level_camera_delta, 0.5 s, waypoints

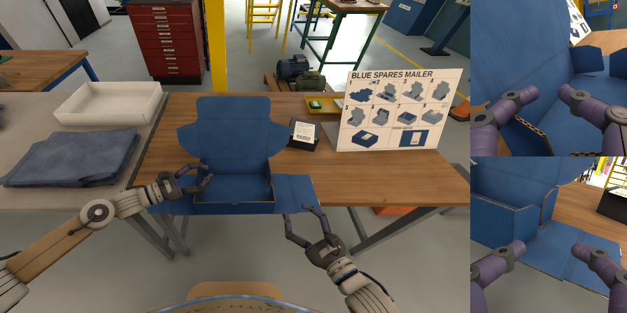R 174 507 231, -36 19 91, 91 -13 39, 46, tips 0 -31 146, 0 31 147. L -91 486 358, 86 5 50, 49 11 -86, 18, tips 0 17 145, 0 -17 146. Base. Head 0 49. Camera 566, 0 75 66, 100 0 0

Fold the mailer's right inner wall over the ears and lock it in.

R539577494500525508499t500501500i500500500 L500508498502500499502t500501500i500500500 B500500500
